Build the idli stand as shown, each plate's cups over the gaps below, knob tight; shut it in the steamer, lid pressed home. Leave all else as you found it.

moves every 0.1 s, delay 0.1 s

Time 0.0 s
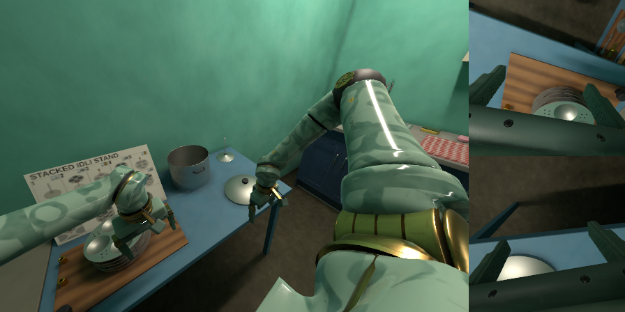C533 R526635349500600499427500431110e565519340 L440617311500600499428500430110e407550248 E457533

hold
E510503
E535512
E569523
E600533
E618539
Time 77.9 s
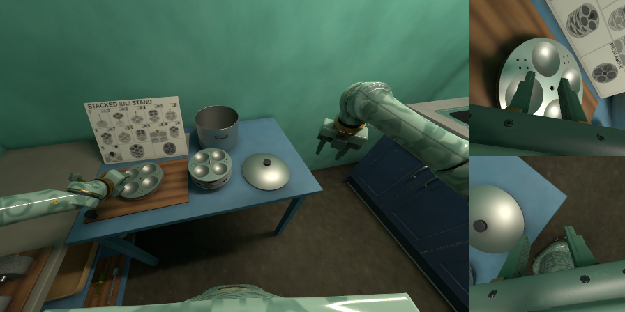C547 R576600343508598515588500453050e618563280 L382638343482569570565455561034e366554254 E498547

L446509518487499515500
L446509517487499515500e514500528
L447508517487499514500e516507527
L450508516487499513500e519511526
L462506512490500511500e517513521
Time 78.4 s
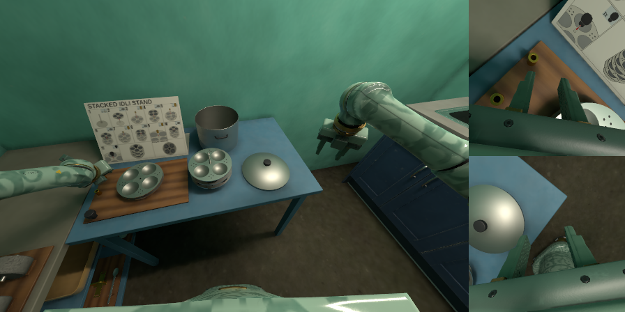C547 R576600343508598515588500453050e618563280 L353642353463576553572488569034e373552268 E498547

L474504508493500508500e514512514
L487503503e508509507
hold
L500500499500500501500
hold
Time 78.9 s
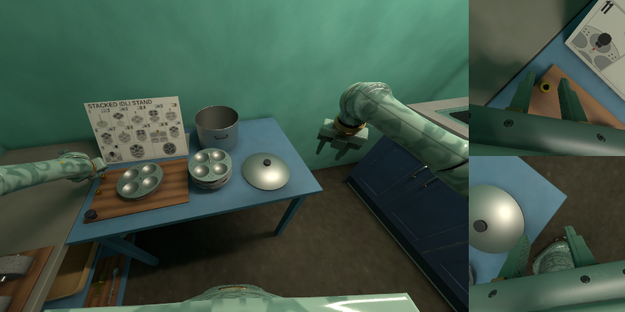C547 R576600343508598515588500453050e618563280 L343644356456577546572500569034e378557274 E498547

hold
L501509501
L501518503500501500500
L501520503
L500517501
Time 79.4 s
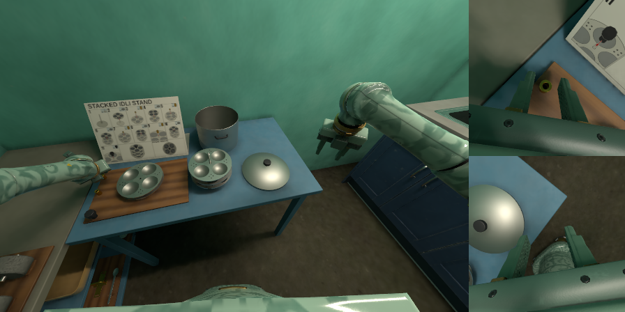C547 R576600343508598515588500453050e618563280 L343649357456577546573500569034e381560276 E498547

L500510499
L500504499
hold
L500500500
L500500500500500500466
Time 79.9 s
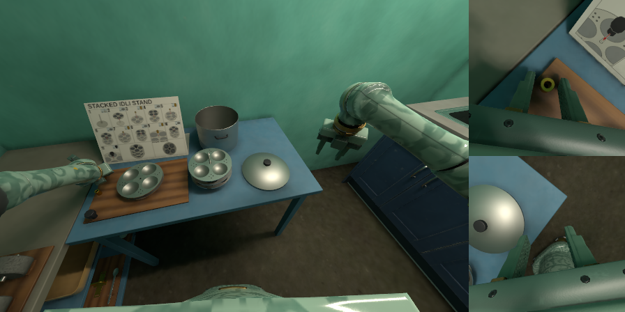C547 R576600343508598515588500453050e618563280 L343653357456577547573500569034e384565278 E498547

hold
hold
hold
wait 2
L501490500
L502479499
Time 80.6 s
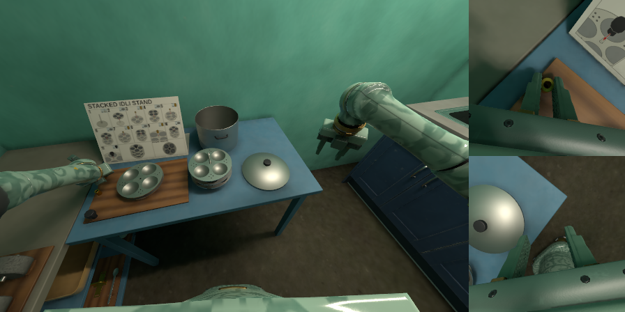C547 R576600343508598515588500453050e618563280 L343653357456577546573501569016e384565278 E498547

L508466498500502500500
L518460498500505500500
L533465497500508499500
L545476496500511499500
L551483495500512500500
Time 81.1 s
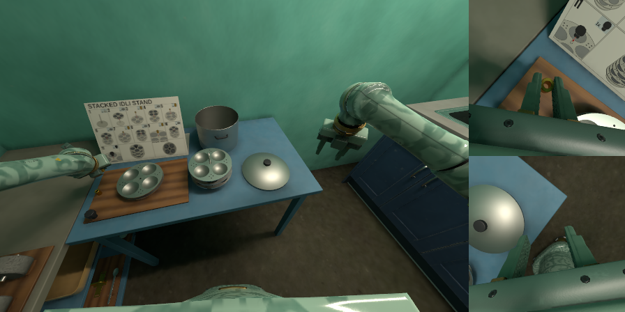C547 R576600343508598515588500453050e618563280 L354636356460577550578500562016e375553271 E498547

L553486495500513500500e494490493
L554487495500513500500e497491497
L554487495500513500500
L555487495500513500500
L554488495500513499500
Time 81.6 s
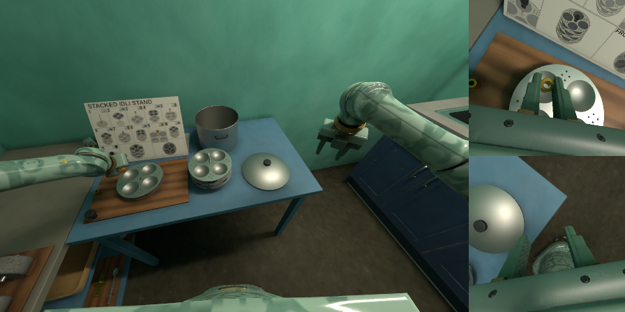C547 R576600343508598515588500453050e618563280 L382629354472576558591500542016e371547267 E498547

L554488494500513499500
L553488494500513500500
L553488495500513500500
L554487495500513500500e509493515
L554487494500513500500
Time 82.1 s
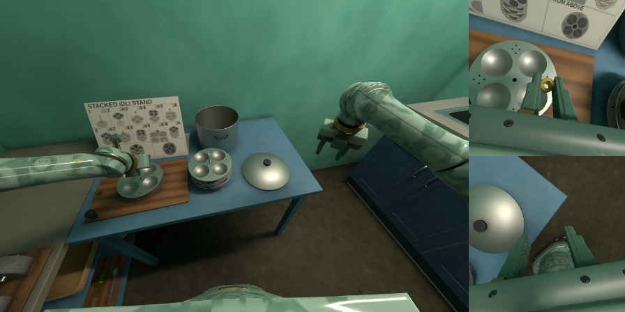C547 R576600343508598515588500453050e618563280 L411622351487577563598500520016e373546270 E498547

L554488494500513500500
L554488494500513499500
L554487494500513499500
L553487493500513500500
L553487493500513500500
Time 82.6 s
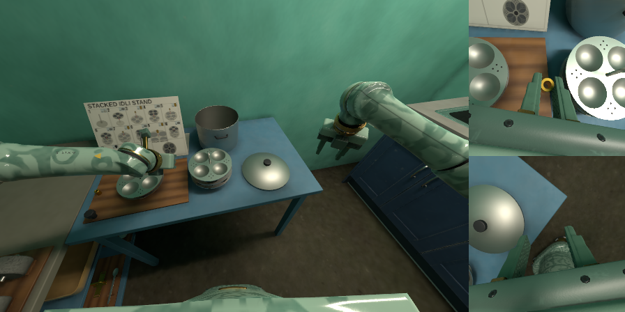C547 R576599343508598515588500453050e618563280 L440616348503577564600500496016e380544279 E498547

L554487495500513500500
L552488498500512500500
L545491510500510500500e528493522
L535495522500507499500e529495520
L523498525500504499500
